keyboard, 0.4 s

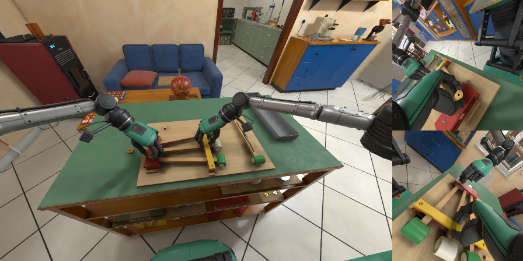R 52 430 356, -6 100 -1, -99 -6 -15, 18, tips 15 31 124, 24 63 125, 6 64 125, -10 43 56, -22 42 51. L -164 417 285, 4 100 -1, -96 4 27, 19, tips 16 -31 124, 24 -65 125, 6 -65 125, -10 -43 56, -22 -42 51. Base. Head -8 37. Camera 485, 1 71 71, 100 -2 0

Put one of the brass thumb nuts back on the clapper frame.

R> x14 L> d2 r1 w2 e45 x15
